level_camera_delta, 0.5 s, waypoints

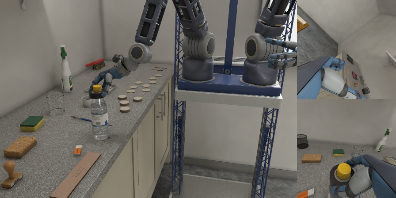R -192 354 1013, -42 80 -43, -71 0 70, 56, tips 13 8 104, 20 78 107, 6 76 105, -9 36 46. L 353 159 820, -98 -13 15, 18 -34 92, 81, tips 13 10 103, 18 -89 104, 3 -89 105, -11 -90 102. Camera 1455, 0 35 94, 100 1 0

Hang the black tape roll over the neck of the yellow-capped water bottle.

R500500500500500500523t500486500i500508499m500510500r500499504 L500500500
